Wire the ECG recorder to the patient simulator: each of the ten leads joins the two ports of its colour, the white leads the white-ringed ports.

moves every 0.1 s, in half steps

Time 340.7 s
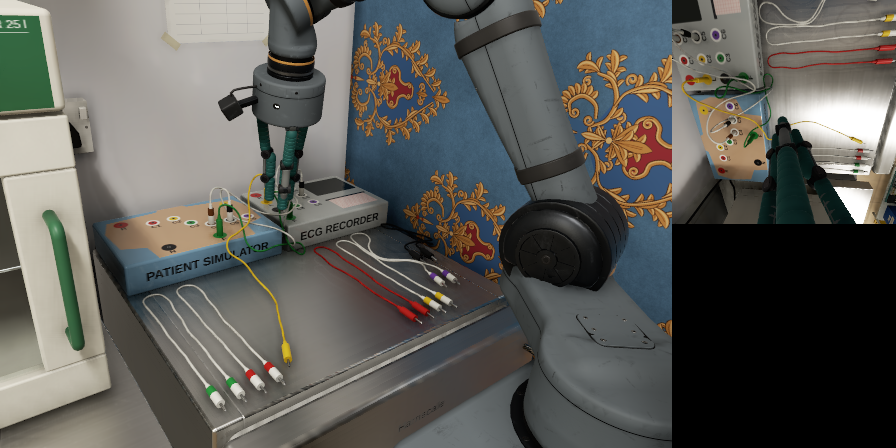C524 R483575439493599515596511476020e533494392

R512518398462504489500
R512526398463504489500
R513532401463504489500
R510536404462504489500
R509544412462504489500
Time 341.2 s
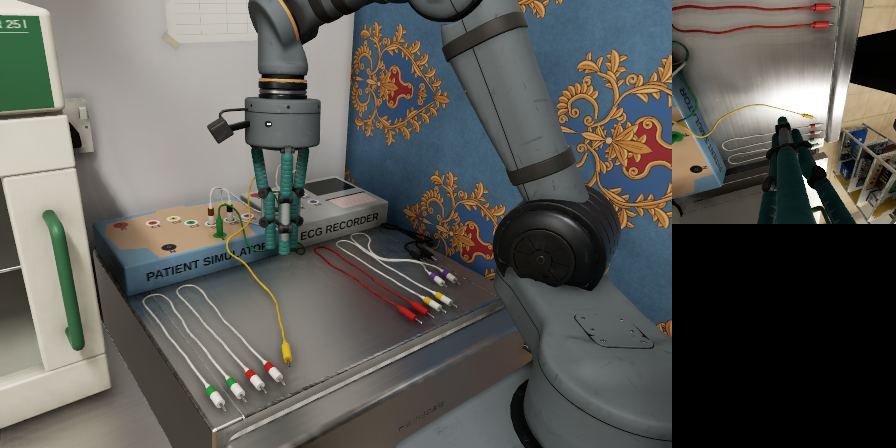C524 R486583413502598481596492472020e530495392

R510548423463504489500e474530525
R508546441463504489500
R506538460467504491500
R502530475477504494500
R502518488486502497500
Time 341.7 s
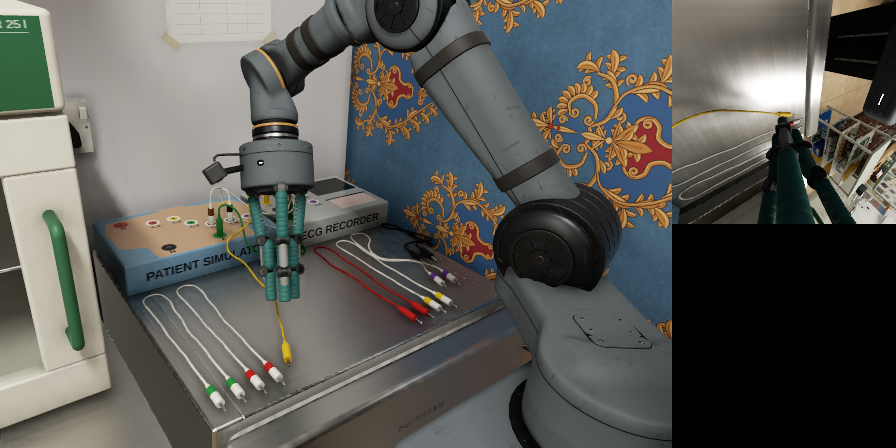C524 R487594400509589455593477473020e522503400

R502508494
R501504498
hold
hold
hold
R501516492488500498500
